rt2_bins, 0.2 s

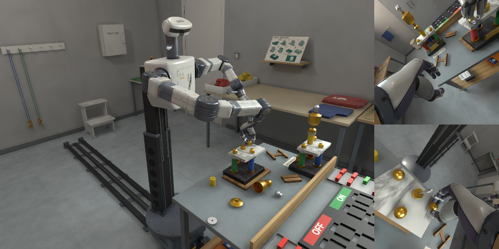R 516 29 171, 24 10 -97, -96 17 -22, 19, tips 14 30 124, 24 64 125, 6 63 125, -10 41 65, -22 39 58. L 402 300 202, 0 0 -100, -97 26 0, 35, tips 15 -22 124, 24 -72 125, 6 -72 126, -10 -40 66, -21 -39 60. Base. Camera 870 -1145 775, -50 78 -38, 85 53 -3

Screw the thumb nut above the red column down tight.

0 128 128 128 128 128 40 248 128 130 127 128 127 128 128 127 128 128 128 127 128 129 127 128 128 128 128 128 128 162 128 128 128 128 128 128 128 128 128 128 128 128 128 128 128 128 128 128
